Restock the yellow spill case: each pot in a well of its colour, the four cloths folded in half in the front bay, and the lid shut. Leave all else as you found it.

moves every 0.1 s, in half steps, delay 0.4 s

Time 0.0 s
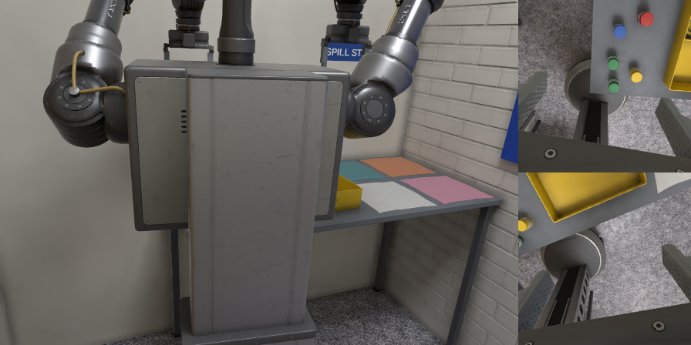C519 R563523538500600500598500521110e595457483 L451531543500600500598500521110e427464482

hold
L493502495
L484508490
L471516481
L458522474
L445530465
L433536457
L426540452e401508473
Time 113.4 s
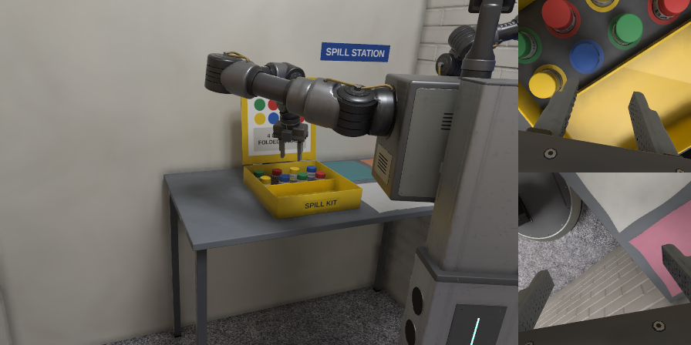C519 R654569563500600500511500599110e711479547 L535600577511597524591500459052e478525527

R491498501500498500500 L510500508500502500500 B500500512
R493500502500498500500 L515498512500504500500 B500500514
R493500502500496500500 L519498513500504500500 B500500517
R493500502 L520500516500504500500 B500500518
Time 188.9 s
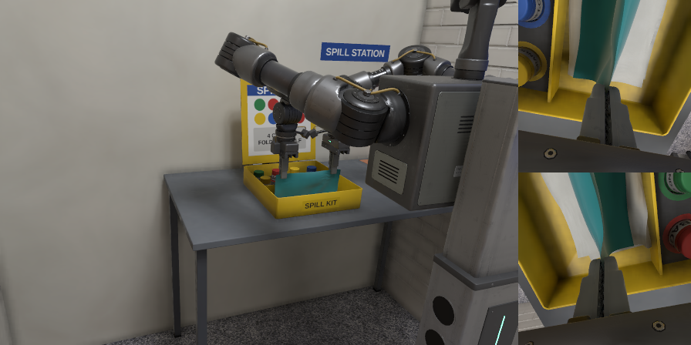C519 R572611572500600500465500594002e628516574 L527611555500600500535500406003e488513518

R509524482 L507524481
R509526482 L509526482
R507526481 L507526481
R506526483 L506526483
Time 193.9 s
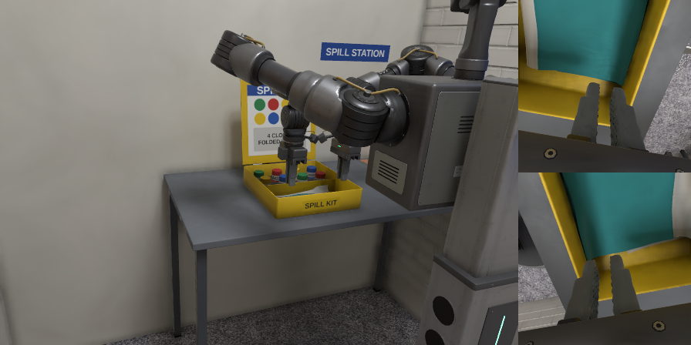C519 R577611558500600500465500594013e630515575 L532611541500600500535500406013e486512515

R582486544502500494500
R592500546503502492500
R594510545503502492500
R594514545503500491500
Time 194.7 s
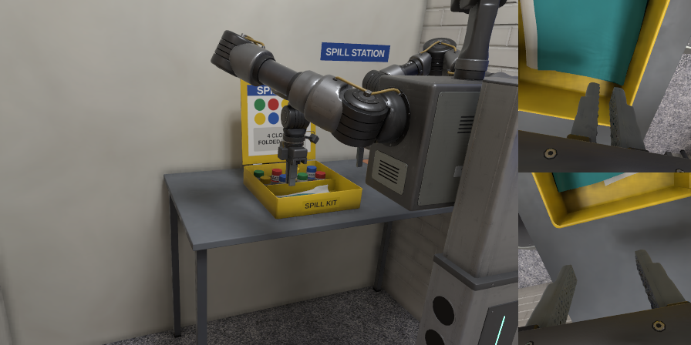C519 R602606571504600502465500594060e652509584 L532611541500600500535500406013e486512515

R596516547503500491500
R596514547503500491500
R594514545503500492500e567502503
R594514545503500491500
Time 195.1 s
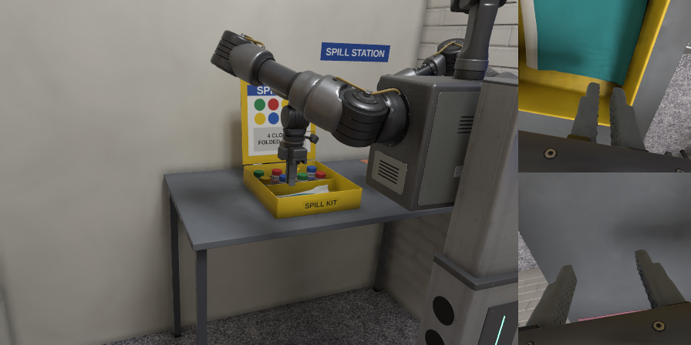C519 R622609581510599504465500594060e667509587 L532611541500600500535500406013e486512515

R594514545503500491500
R593514544503500491500
R587516542503500492500
R573524535505500493500
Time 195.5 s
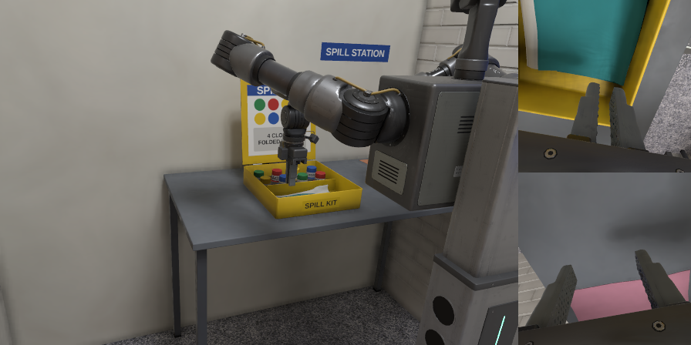C519 R642612590516599506465500594060e682510588 L532611541500600500535500406013e486512515

R556532527e528518499
R540540519e518526502
R528546512501500498500e517542506
R521552507e516554508
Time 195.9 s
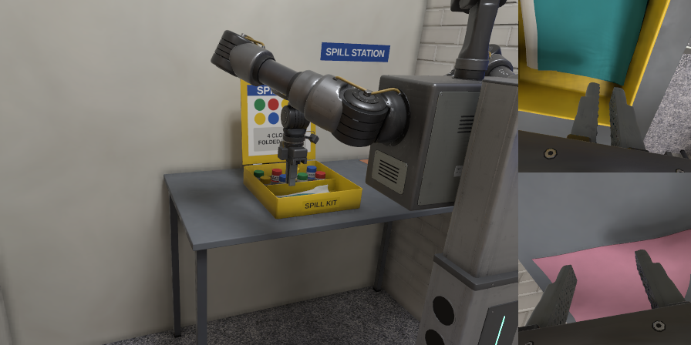C519 R661615599522597507465501594060e695513588 L532611541500600500535500406013e486512515

R515552505e512550507
R511544504
R508534503
R504518501
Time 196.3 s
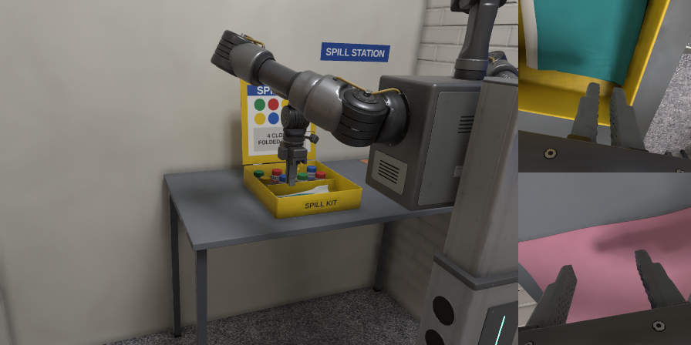C519 R671623603524597509465500594060e701519588 L532611541500600500535500406013e486512515

L500500500
hold
hold
R500506500
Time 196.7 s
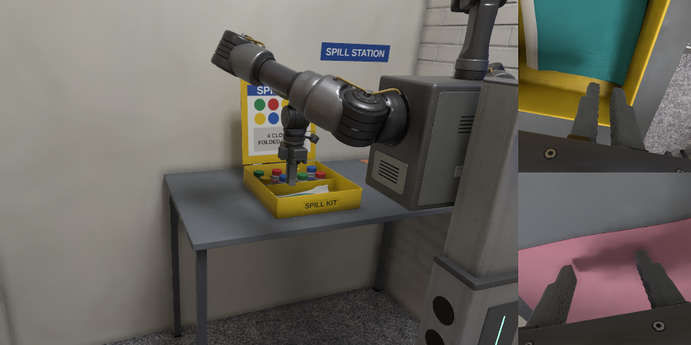C519 R674633604524597509465500594060e702527589 L532611541500600500535500406013e486512515

R500510500
R498510499
R492504497
R485504495
R476504491499500502500
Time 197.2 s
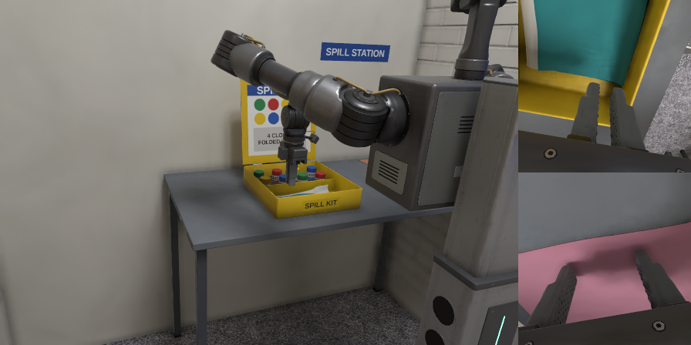C519 R674634604524597509465500594060e702528590 L532611542500600500535500406013e486512515

R462504488498500506500
R450504484497500508500
R444504484
R444504484498500506500
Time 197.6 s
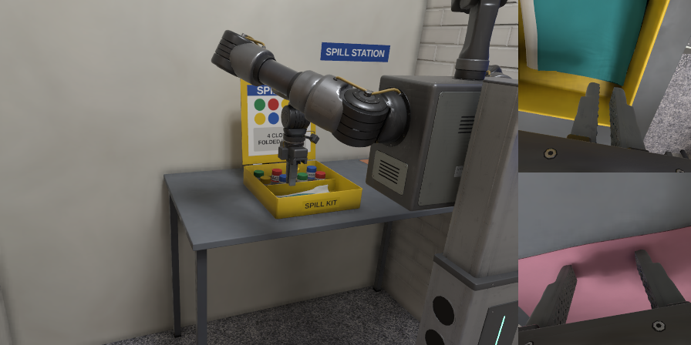C519 R672635604525596509465500594060e701529590 L532611541500600500535500406013e486512515

R442504483497500508500
R445504482497500508500e464502504
R445504482497500508500
R443504481497500508500
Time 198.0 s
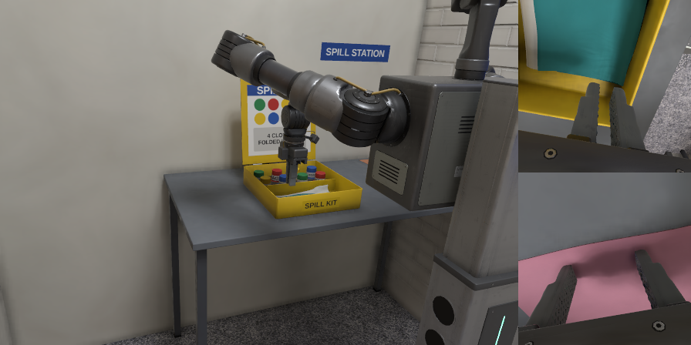C519 R663635601522597508465500594060e696530591 L532611541500600500535500406013e486512515

R442504483497500508500
R442504483
R444504484498500506500
R445504482497500508500
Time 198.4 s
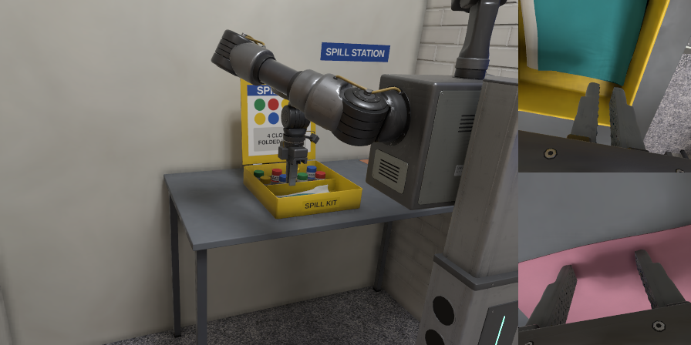C519 R652635598517598507465500594060e689530592 L532611541500600500535500406013e486511515

R443504481497500508500
R445504482497500508500
R443504481497500508500e465504498
R444504484497500508500e461500496
